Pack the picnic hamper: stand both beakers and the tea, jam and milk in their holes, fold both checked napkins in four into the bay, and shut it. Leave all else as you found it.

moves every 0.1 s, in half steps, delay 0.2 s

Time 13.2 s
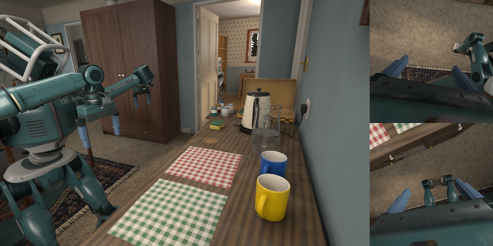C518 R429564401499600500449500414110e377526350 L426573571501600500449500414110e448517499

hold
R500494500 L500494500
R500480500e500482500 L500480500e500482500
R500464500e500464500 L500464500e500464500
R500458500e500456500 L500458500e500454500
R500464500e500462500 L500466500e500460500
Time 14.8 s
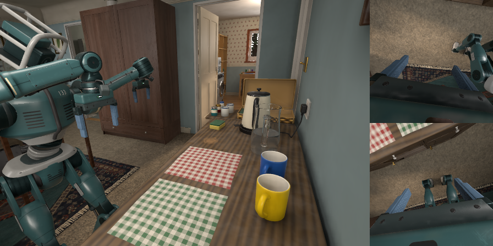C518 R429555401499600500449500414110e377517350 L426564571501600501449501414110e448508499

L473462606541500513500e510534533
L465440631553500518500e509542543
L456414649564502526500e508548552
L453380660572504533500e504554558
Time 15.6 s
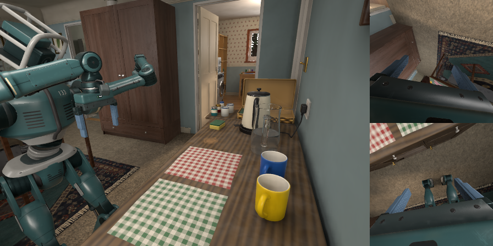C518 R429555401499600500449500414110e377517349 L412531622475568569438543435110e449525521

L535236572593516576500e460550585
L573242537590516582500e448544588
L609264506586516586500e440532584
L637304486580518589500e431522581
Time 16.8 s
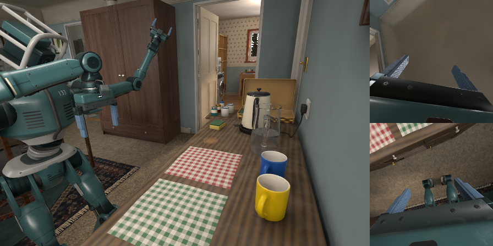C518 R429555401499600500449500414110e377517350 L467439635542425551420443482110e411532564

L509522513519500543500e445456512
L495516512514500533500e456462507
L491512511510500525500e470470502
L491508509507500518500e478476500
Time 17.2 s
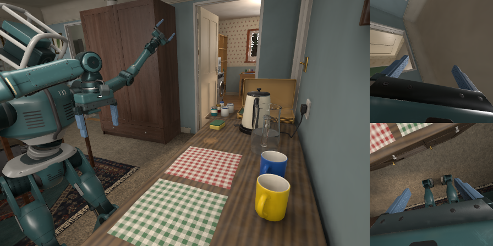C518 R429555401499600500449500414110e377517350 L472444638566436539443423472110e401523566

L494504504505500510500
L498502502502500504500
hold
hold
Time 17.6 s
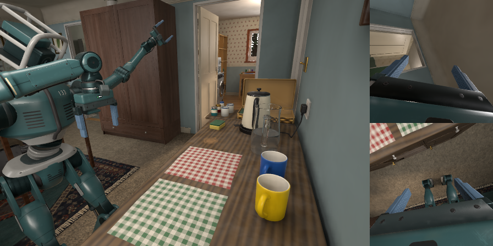C518 R429555401499600500449500414110e377517350 L470446639573442536451419468110e398520566

L499516488499500510460
L500536476497500518500e449540520
L498548474495500520500e443538522
L502554470496502522500e435524515
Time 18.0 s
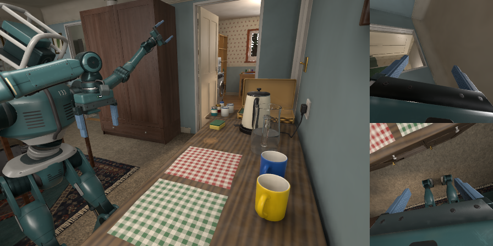C518 R429555401499600500449500414110e377517350 L470448638576445536455417468105e393524569

L503568460494504530500e410502508
L503582452493504539500e394480497
L501590450491502541500e399464489
L500590448491502541500e412456480
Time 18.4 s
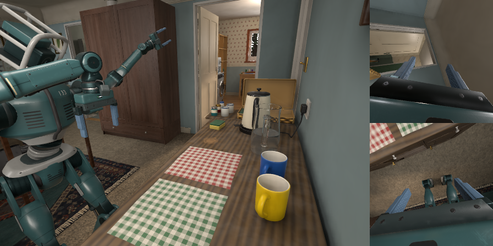C518 R429555401499600500449500414110e377517350 L470460630585461537471409471070e375525570

L500590448491504541500e430458477
L498588448491504541500e449476482
L498588448491504541500e467500492
L498588448493504541500e482518501
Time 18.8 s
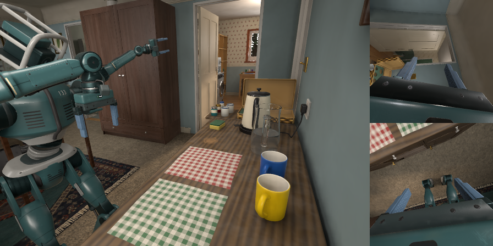C518 R429555401499600500449500414110e377517350 L470479620592490537498403477070e359517566

L496588448493502541500e488528505
L496586448491502539500e499532508
L496584448491502539500e505536510
R495504486500504500460e487494489 L496586446493504541500e515538513
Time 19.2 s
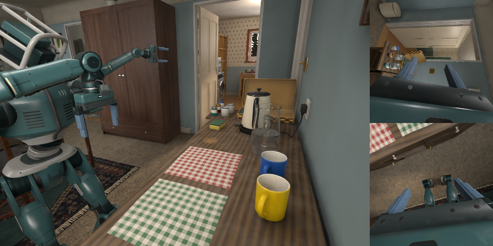C518 R429555401499600500449500414110e377517350 L469497609592518535526405482070e356522567

R480512449500512500460e461488461 L494586446493504541500e523540512
R466520416500518500460e439496436 L492586446491502541500e531540512
R459524403500520500460 L490584447491502541500e527530510
R461526402500522500460 L492584446493502541500e516508505
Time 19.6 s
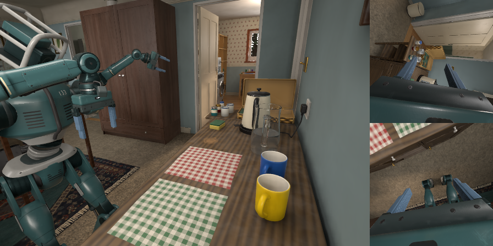C518 R426556395499600500444500417096e370516343 L468515598584545531551415486070e360531569

R461524402500522500460 L492586446493502541500
R461522402500522500460 L490584447491502541500
R461524402500522500461 L488584447491504539500
R461524402500524500500 L488584447491504539500
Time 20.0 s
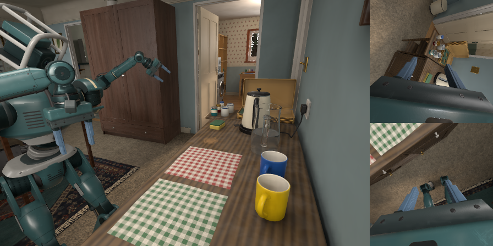C518 R418562374500600501432500427060e355521330 L466533586567569527573432489070e363530570

R461524402498524500500 L488584447493502541500
R461524402498524500500 L488582447493502541500
R461524402500526500500e430518477 L488580447493502539500
R461524402500526500500e435514483 L488580447491502539500
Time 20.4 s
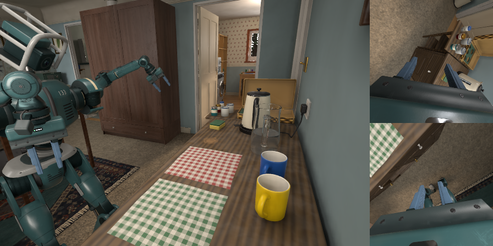C518 R409567354500600500420500439025e340526322 L464550575546586522589455491070e368526570

R461522402500526500500e437514486 L488580447491502541500e552484500
R468520418500522500500 L488580447491502541500e556486498
R481512453498514500500 L486578447493504539500
L489566455494502532500
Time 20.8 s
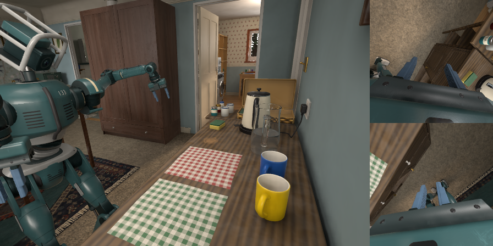C518 R401572334500600501410501455025e327529319 L461567564519597516598482491070e379523570

L494536474495502518500
L497510492498500506500
hold
hold
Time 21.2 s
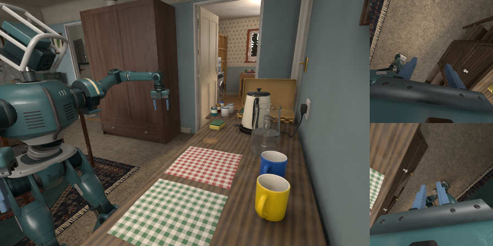C518 R400573330500600500409500459025e326530319 L459578557501599512599500490070e386523569

hold
B500502499
B500504499
B501507498
B501510497
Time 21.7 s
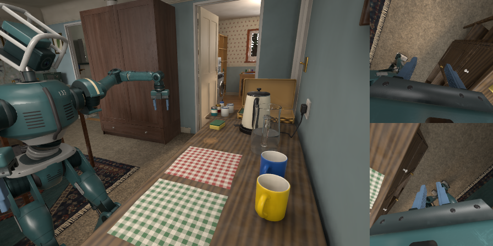C518 R400573330500600500409500459025e326530320 L460578557501599513600500490070e387523570

B501513495
B501515495
B502518494
B502520493
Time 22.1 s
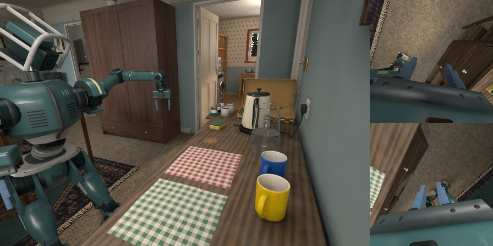C518 R401573333500600500408500460025e328530324 L463578559501599512599500489070e391523573

B503522492
B503524492
B503527491
B503529490
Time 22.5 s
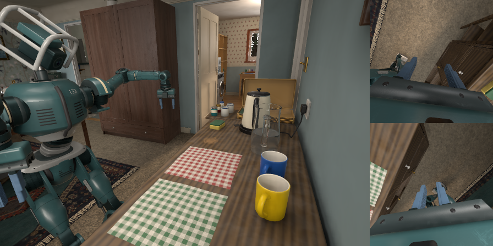C518 R404573339500600500408500462025e330530331 L471578563502599512599500487070e399523579

B503531490
B503532489
B503534489
B504536488
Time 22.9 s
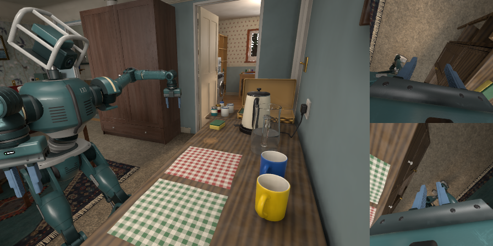C518 R408573347500600500407500464025e335530342 L481578569502599512599500484070e411523588

B504537488
B504538487
B504539487
B504540486
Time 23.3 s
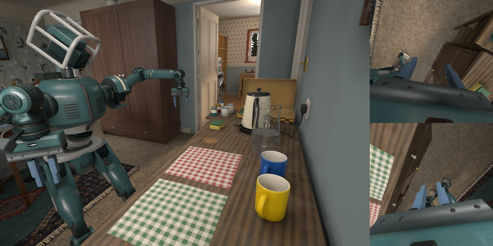C518 R414573357500600500405500468025e340530354 L495578576502599512598500481070e425523597

B504541486
B504541486
B505542486
B505542486
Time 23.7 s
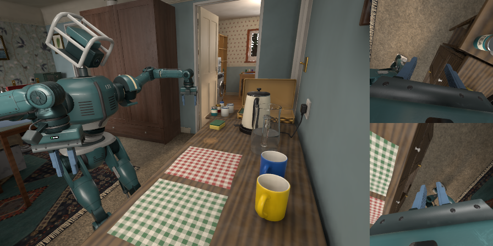C518 R420573367500600500404500472025e346530368 L510578583503599512597500477070e441523608

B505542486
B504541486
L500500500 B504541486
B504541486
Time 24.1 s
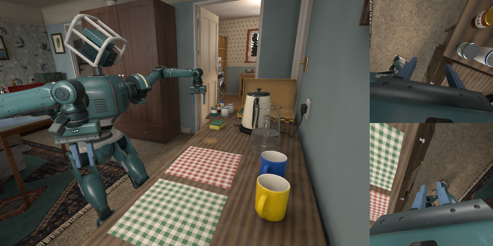C518 R427573378500600500403500475025e354530382 L526578590503599512596500473070e458523617

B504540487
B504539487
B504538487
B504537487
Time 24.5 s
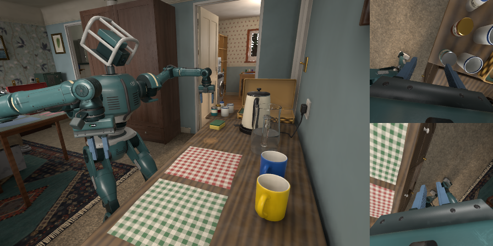C518 R434573388500600500402500479025e361530395 L541578596504599512595500469070e474523626

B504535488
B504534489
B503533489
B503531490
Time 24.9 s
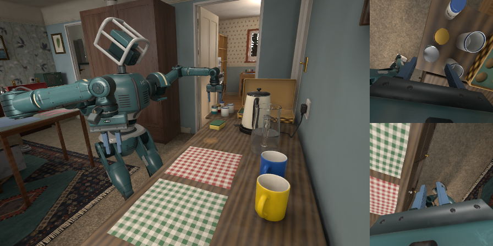C518 R441573397500600500401500483025e368530406 L556578601504599512594500466070e490523633

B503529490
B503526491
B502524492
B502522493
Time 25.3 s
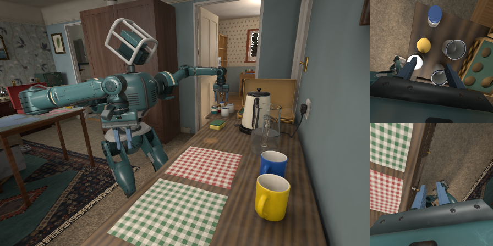C518 R447573404500600500401500486025e374530415 L568578605505599512593500463070e502523638

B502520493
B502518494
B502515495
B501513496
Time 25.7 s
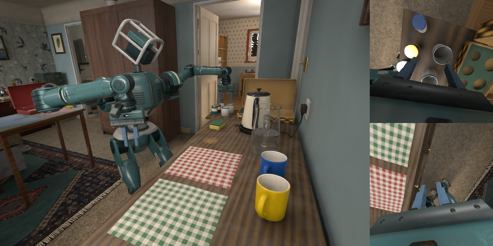C518 R452573409500600500401500488025e379530421 L576578607505599512592500461070e511523642

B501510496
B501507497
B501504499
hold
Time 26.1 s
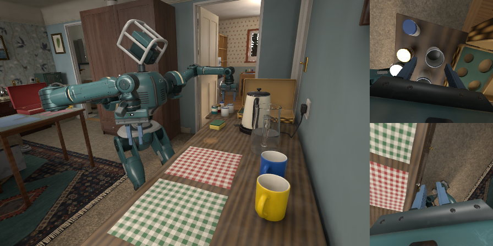C518 R454572412500600500401500489025e381530424 L581578608505599511592500460070e516523643

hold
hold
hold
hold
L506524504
